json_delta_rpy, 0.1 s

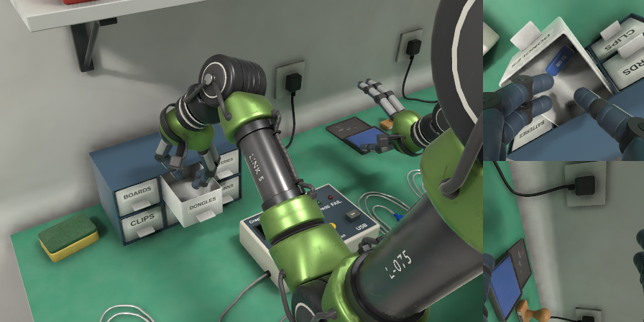R 598 -220 147, 98 0 -18, 18 0 98, 126, tips 0 -75 146, 12 74 147, -12 74 147. L 609 206 154, 21 -5 -98, 68 73 11, 19, tips 0 18 145, 12 -17 147, -12 -17 147. Camera 8 461 655, 69 -42 -59, -52 -85 0

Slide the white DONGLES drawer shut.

{"left": {"position": {"x": -6.6, "y": -0.7, "z": 1.9}, "rotation": {"roll": -0.6, "pitch": -1.7, "yaw": 2.9}}}
